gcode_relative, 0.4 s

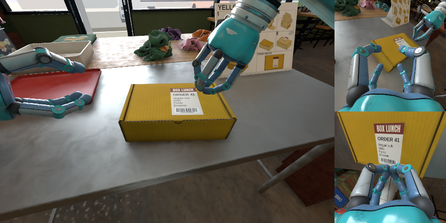R 411 -79 138, 1 37 -93, -68 -68 -28, 6, tips 0 -10 121, 7 0 120, 0 10 120, -7 0 119. L 360 161 176, 67 -67 -31, -11 -51 85, 52, tips 0 33 123, 33 0 123, 0 -33 124, -33 0 124. Base. Head 0 42. Camera 160 0 291, 74 0 -67, 0 -100 0

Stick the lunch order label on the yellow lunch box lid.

T1 G91 G1 X6.1 Y-38.3 Z16.0 A-0.4 B-1.9 C-0.3 S29.5
T1 M100 (thumb) 0.0 -8.2 0.4
T1 M100 (index) 8.9 0.0 1.1
T1 M100 (middle) 0.0 8.3 1.8
T1 M100 (ring) -9.1 0.0 1.8
T2 G91 G1 X0.0 Y0.0 Z0.0 A0.0 B0.0 C0.0 S52.0
